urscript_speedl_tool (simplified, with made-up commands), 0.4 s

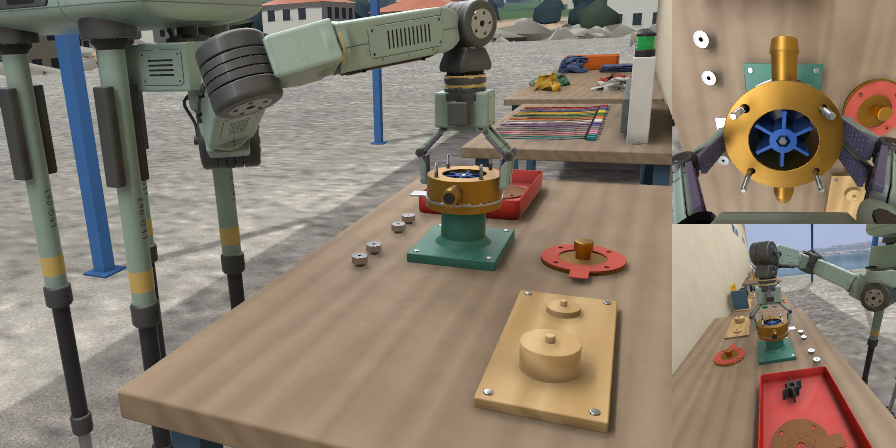R 196 237 989, 0 100 0, 91 0 -42, 116. Base. Camera 350, -1 29 96, 100 5 0

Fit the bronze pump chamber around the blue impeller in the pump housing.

speedl(in_tool([-0.001, -0.001, 0.013, 0.00, 0.00, 0.00]), a=5)
rq_move(0)
set_base([0.000, 0.000, 0.000])
